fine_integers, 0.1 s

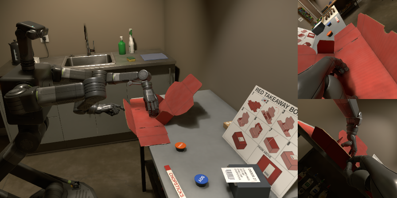R 445 15 868, 60 -5 -80, 79 17 58, 0, tips 33 78 94, 29 106 123, 5 40 64, -10 38 59, -22 37 54. L 636 53 867, 1 -1 -100, -16 99 -1, 67, tips 15 -6 124, 21 -87 125, 4 -88 125, -12 -89 122, -28 -91 109. Base. Camera 475 -1257 1530, 11 91 -40, 99 -14 -3
44545,1501,86792,16701,19594,4974,0,3282,7811,9444,2878,10570,12307,524,3992,6402,-972,3785,5873,-2179,3703,5428,63637,5253,86691,-2560,31243,-104,6654,1455,-586,12404,2064,-8698,12524,350,-8783,12495,-1220,-8865,12158,-2756,-9076,10869,0,0,0

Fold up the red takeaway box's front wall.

48450,1663,88636,17451,20180,3994,0,3218,7827,9446,2862,10944,12179,526,3912,6445,-1041,3742,5834,-2158,3705,5419,63442,5507,85523,-2575,31350,-43,6583,1506,-679,12450,2063,-8620,12533,379,-8754,12574,-1225,-8899,12157,-2753,-9077,10883,12,-3,2
